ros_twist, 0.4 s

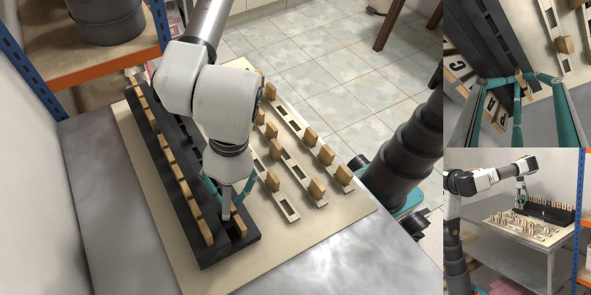R 648 -22 897, 7 3 -100, -51 86 -1, 10, tips 0 -6 199, 17 11 200, -6 4 199. Base. Camera 749 209 1457, -23 -53 -81, -89 46 -5

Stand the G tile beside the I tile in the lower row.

twist: {linear: {x: -0.023, y: -0.012, z: 0.064}, angular: {x: 0.00, y: 0.00, z: -0.01}}
gripper: {position: 0.038}
thumb: {thumb_x: 0.000, thumb_y: -0.042, thumb_z: 0.000}
index: {index_x: 0.027, index_y: 0.014, index_z: -0.002}
middle: {middle_x: -0.036, middle_y: 0.020, middle_z: 0.001}
cmd_vel: {linear: {x: 0.000, y: 0.000}, angular: {z: 0.000}}
